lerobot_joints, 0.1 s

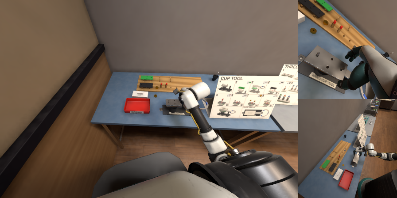R joints 3 29 122 14 -89 30, 432 -357 122, 0 0 -100, 95 -31 0, 66, tips 15 6 125, 24 88 126, 6 88 126, -10 40 66, -21 39 59. Torso joints 444. Base. Head -15 50. Camera 65 -25 663, 62 -16 -77, -26 -97 0
{"j1.pos": 2.9, "j2.pos": 29.0, "j3.pos": 121.7, "j4.pos": 13.7, "j5.pos": -88.6, "j6.pos": 29.7, "grip.pos": 69, "thumb_x.pos": 15.2, "thumb_y.pos": 6.4, "thumb_z.pos": 124.7, "index_x.pos": 24.1, "index_y.pos": 87.7, "index_z.pos": 125.5, "middle_x.pos": 6.3, "middle_y.pos": 87.6, "middle_z.pos": 125.6, "ring_x.pos": -9.9, "ring_y.pos": 40.1, "ring_z.pos": 65.7, "little_x.pos": -21.4, "little_y.pos": 39.4, "little_z.pos": 59.1, "t1.pos": 444.4, "forward.pos": 0.0, "left.pos": 0.0, "turn_left.pos": 0.0, "pan.pos": -15.1, "tilt.pos": 50.0}

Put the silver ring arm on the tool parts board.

{"j1.pos": 1.4, "j2.pos": 27.8, "j3.pos": 120.2, "j4.pos": 12.3, "j5.pos": -85.8, "j6.pos": 29.1, "grip.pos": 69, "thumb_x.pos": 15.2, "thumb_y.pos": 6.7, "thumb_z.pos": 124.7, "index_x.pos": 24.1, "index_y.pos": 87.6, "index_z.pos": 125.6, "middle_x.pos": 6.3, "middle_y.pos": 87.6, "middle_z.pos": 125.6, "ring_x.pos": -9.9, "ring_y.pos": 40.1, "ring_z.pos": 65.8, "little_x.pos": -21.3, "little_y.pos": 39.7, "little_z.pos": 59.1, "t1.pos": 444.4, "forward.pos": -0.2, "left.pos": -0.1, "turn_left.pos": 0.0, "pan.pos": -15.1, "tilt.pos": 50.0}
